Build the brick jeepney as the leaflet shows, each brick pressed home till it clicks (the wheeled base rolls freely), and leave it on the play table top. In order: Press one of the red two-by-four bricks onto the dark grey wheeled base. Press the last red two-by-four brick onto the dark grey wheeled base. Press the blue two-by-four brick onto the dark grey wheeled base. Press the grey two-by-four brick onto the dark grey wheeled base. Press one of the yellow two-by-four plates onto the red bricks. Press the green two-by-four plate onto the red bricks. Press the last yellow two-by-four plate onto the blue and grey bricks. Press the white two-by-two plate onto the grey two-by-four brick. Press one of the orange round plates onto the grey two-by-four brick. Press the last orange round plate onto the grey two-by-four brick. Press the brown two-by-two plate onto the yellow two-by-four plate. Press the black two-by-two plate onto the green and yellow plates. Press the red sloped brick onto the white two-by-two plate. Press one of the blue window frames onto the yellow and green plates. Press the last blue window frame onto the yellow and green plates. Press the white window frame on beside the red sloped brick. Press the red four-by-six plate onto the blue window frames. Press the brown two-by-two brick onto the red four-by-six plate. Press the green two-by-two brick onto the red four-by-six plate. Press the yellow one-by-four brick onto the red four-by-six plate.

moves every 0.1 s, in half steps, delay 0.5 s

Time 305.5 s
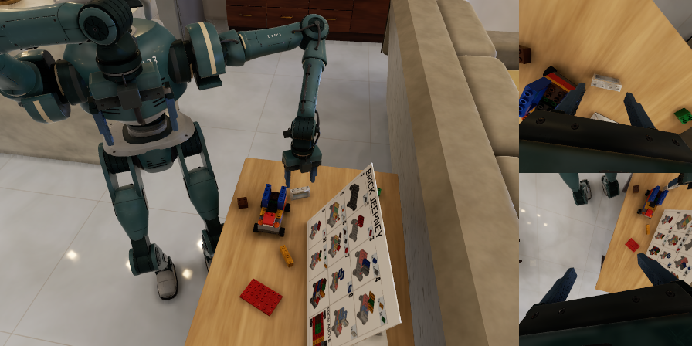C545 R440607387501600500595499533110e367566401 L523716455499600499597501523071e533620517

L500518500
L500536500
L499540499
L500532500
L500518500
L500508500
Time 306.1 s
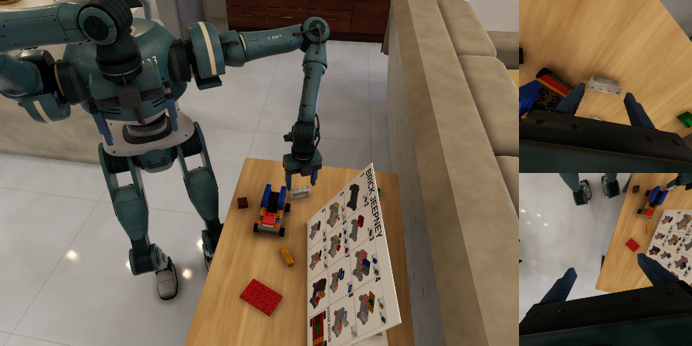C545 R440607387501600500595499533110e367566401 L523718455499600499597501523071e533621516

hold
hold
L500500500500500500460
L500500500500500500460
L500500500500500500460
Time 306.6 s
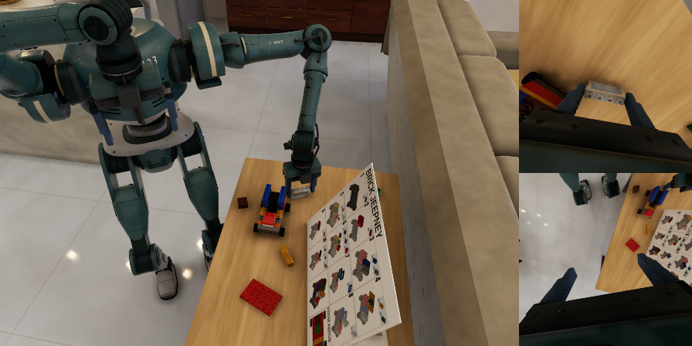C545 R440607387501600500595499533110e367566401 L523726455499600499597501523071e534624513

L500500500500500500490
L500500500500500500490
L500500500500500500490
hold
hold
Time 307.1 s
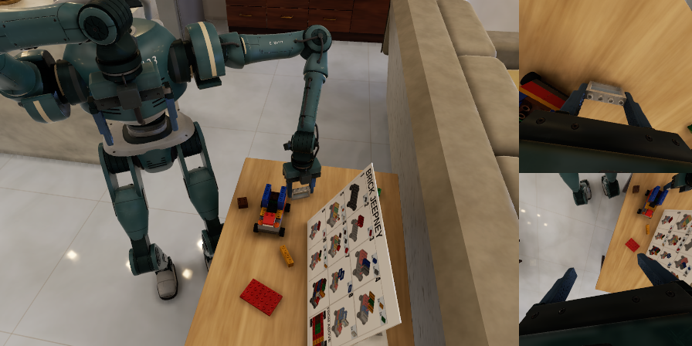C545 R440607387501600500595499533110e367566401 L523726455499600499597501523063e534624513

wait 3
L500478500500502500500
L499452499
L496426496500504500500
L492408492500508500500
L489400486500510500500
L484400482500514500500
L479402476501518501500
L473404468501520501500
